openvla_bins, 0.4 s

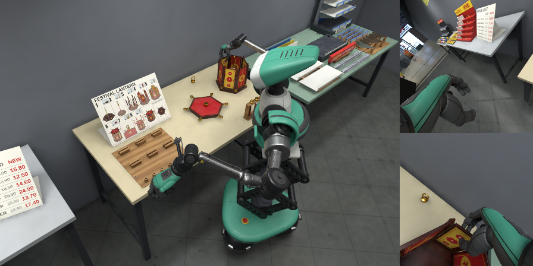R 174 -527 2210, -6 69 72, -69 -55 47, 21, tips 15 29 124, 24 65 125, 6 65 125, -10 40 64, -21 39 59. L -139 226 1192, -3 72 70, 94 -22 27, 42, tips 15 -19 125, 24 -75 126, 7 -75 125, -10 -40 66, -21 -39 59. Base. Camera 1323, 3 -72 -69

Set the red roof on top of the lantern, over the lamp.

126 114 114 128 128 128 109 128 119 128 128 137 128 128 138 128 128 128 129 128 128 128 128 128 128 128 128 128 111 128 128 128 128 128 128 128 128 128 128 128 128 128 128 128 128 128 128
